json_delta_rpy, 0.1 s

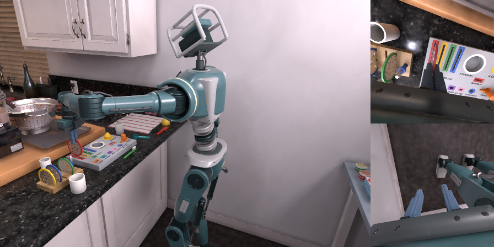R 3 -334 478, -8 26 -96, -21 94 28, 40. L 517 342 1030, 1 -1 -100, 2 -100 1, 3. Base. Camera -352 1055 1529, 36 -86 -37, -92 -40 2

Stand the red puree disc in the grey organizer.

{"left": {"position": {"x": -0.3, "y": 0.2, "z": -0.8}, "grip": 0.00}}
